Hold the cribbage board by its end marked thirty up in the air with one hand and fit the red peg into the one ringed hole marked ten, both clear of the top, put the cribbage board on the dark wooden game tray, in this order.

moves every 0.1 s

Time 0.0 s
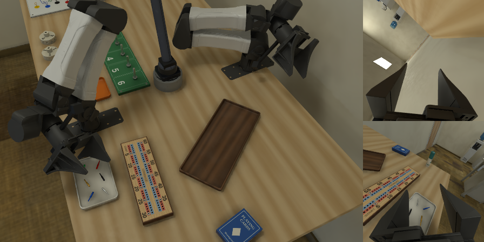C551 R451662345565536432451452427075 L592663422537518409574553541075

L500500500500500500495
R503499500500497504500 L495499494500502502500
R508498501501492511500 L486497484499506506491
R514497501501485520500 L475493470499511510500
R518497503501478527500 L466489459500515514492
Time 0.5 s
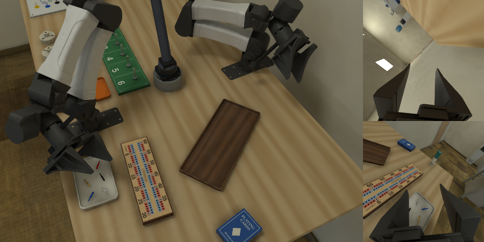C551 R455661345566547441468446422075 L586662415525521406573560533053

R521500504500474531500 L461489451501518516500
R520502505500472532500 L460491447502517516492
R519505506499470531500 L460496446503517515500
R518506506497469531500 L459499445504517514497
R517508506495468530500 L460502444505516514500
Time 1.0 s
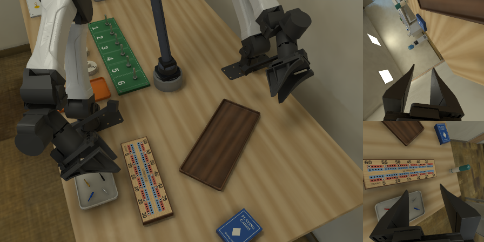C551 R464663347555577468533445424075 L567659391491527404563576516042

R516509506494468529500 L459504443506515513500
R515510504493468528500 L458507444506514511500
R514510503492467528500 L458509446507514510500
R513511503491467527500 L456511449508514509500
R513512502491467526500 L455512451508513509500
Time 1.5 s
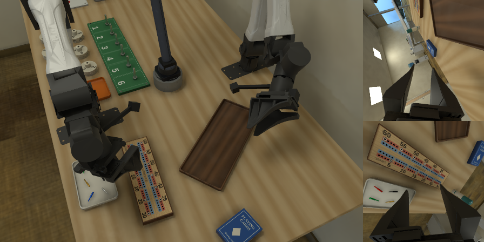C551 R471668349529593480586465462075 L547662367464534413552585511042

R513513502491467526500 L452513454508513508500
R514514501490466525500 L450515456508513508500
R514514501489466525500 L447517459509513507500
R515514502488466524500 L445520462510513506500
R514513501490471520500 L452519471509511505500
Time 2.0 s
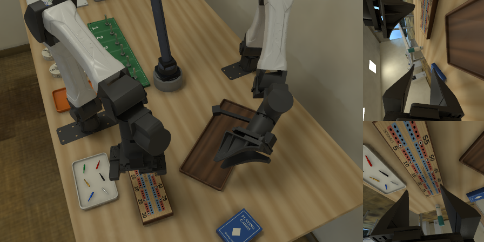C551 R477675350503596472599502516075 L523668347444539427544589513042

R511511500492478515500 L463516480507508504500
R507507499495486510500 L477511490505505502500
R504504499497492505500 L487507494
R503502498498496502500 L494503497501502501500
L497502499
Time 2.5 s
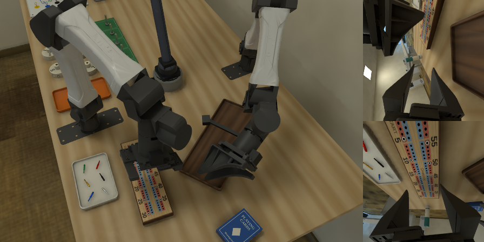C551 R480677350497594466593514533075 L516672343438541433543589515042

hold
hold
R501504500500500500500
R501508500
R502513500501501500500
R502516500501501499500
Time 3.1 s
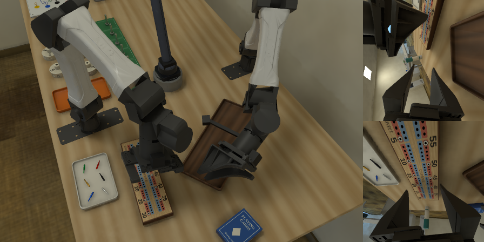C551 R480680349498594467594514532075 L516672343438541433543589515042

R503518501501501499500
R502517501501501499500
R498514499
R494511500
R489515506504501502500
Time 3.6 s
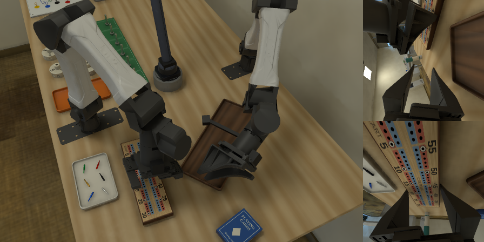C551 R480686349499595467594512531075 L516672343438541433543589515042

R486520513508501504500
R480526518511501507500
R474532522513502509496
R470534522513502511500
R467534521512502512500
R467533521
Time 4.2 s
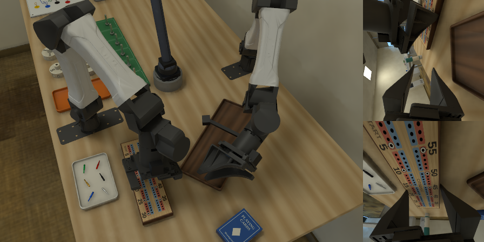C551 R479687350498595469594512531075 L516672343438541433543589515042

R469532520512502512500
hold
hold
R467533522513503512506
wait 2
R467534522514502511500
R465535523515503510500
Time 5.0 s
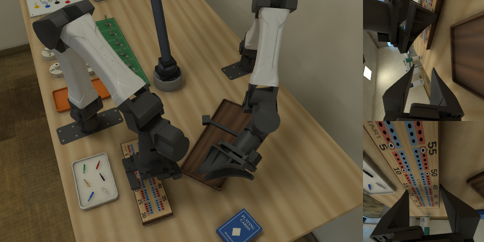C551 R479687350499595469594511531074 L516672343438541433543589515042

R463533522515503508500
R461531520514503506500
R460529517514503504500
R460527515513503503500
R461525512513503502500
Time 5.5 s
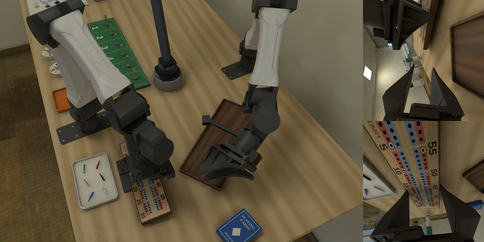C551 R478685349514595474595495531074 L516672343438541433543589515042

R461524510512503501500
R461525510511503501500
R461526510510503503500
R462527509509503505500
R463528509509503508500
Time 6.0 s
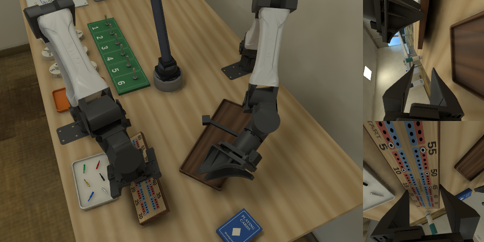C551 R477682348537591481590470530073 L516672343438541433543589515042

R465529509507503512500
R466531510
hold
hold
L490503496501500500500
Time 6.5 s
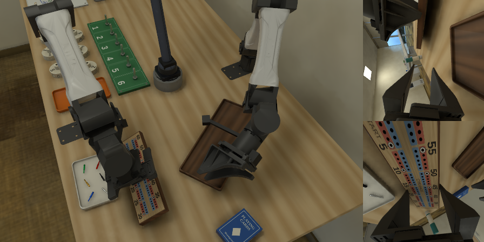C551 R477682348541589482589465530072 L515672343438541433543589515042

L481505491502500500500
L471507486502500500500
L466509482503500501497
L463511479503499501497
L463512479503499500500
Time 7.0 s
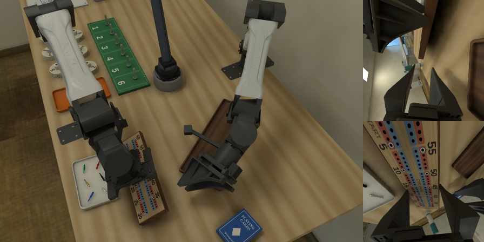C551 R477682348541589482589465530072 L502675335438542434542589518039

L466513483503499500500
L470514486
L475515490
L477516492501500499497
L478516493
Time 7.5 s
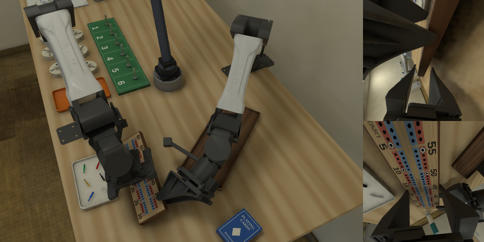C551 R477682348541589482589465530072 L489681330439544434542588520036

L479515492
L483513493
L487510495
L492507498
L496504499
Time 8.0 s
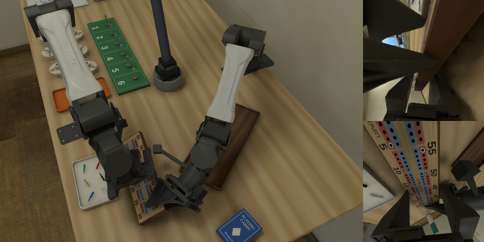C551 R477682348541589482589465530072 L483684328439544434542588520036

hold
L499502500500500500464
hold
hold
hold
hold
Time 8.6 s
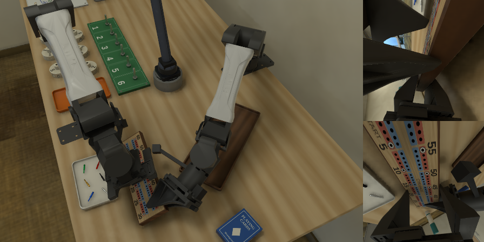C551 R477682348541589482589465530072 L483683327438543434541589519018

hold
R482516506503501509510
R496502502501500502500
R497494500500500501500
R493487498
R491479495499500501500
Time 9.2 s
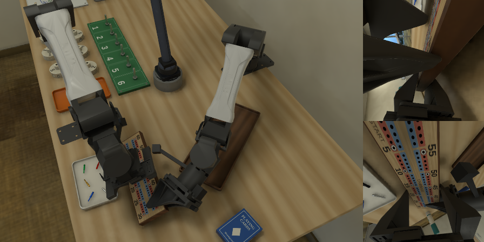C551 R476680349541590484589464529075 L483683327438543434541589519018

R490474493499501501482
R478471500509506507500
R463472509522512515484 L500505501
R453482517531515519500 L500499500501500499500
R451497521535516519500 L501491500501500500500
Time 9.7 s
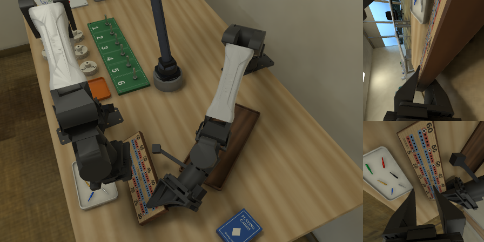C551 R464669350526597500596474511044 L483683327438543434541589519018

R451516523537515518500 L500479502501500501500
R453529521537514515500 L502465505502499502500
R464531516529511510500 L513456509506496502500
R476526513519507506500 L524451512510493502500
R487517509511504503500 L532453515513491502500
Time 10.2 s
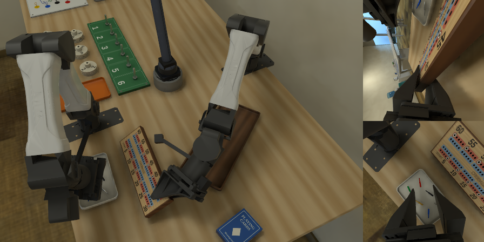C551 R446679358510590543599496484044 L487678331441551437543585530020

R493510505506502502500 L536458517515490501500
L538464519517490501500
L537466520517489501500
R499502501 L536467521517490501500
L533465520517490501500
